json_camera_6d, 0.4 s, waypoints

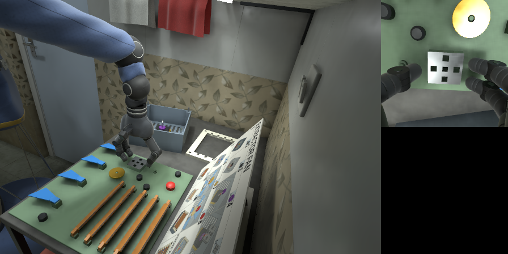R -183 111 733, -11 86 50, -92 -28 28, 65, tips 0 -45 171, 15 43 173, -15 43 173. Base. Camera 521, 11 -86 -50
{"arm": {"position": [-0.183, 0.111, 0.733], "rotation": [-0.379, 0.428, -0.820, -0.919, -0.281, 0.278], "gripper": 0.065, "thumb": [0.000, -0.045, 0.171], "index": [0.015, 0.043, 0.173], "middle": [-0.015, 0.043, 0.173]}, "base": [0.000, 0.000, 0.000]}

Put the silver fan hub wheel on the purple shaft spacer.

{"arm": {"position": [-0.185, 0.121, 0.738], "rotation": [-0.379, 0.428, -0.820, -0.919, -0.278, 0.279], "gripper": 0.060, "thumb": [0.000, -0.041, 0.170], "index": [0.015, 0.041, 0.173], "middle": [-0.015, 0.041, 0.173]}, "base": [0.000, 0.000, 0.000]}
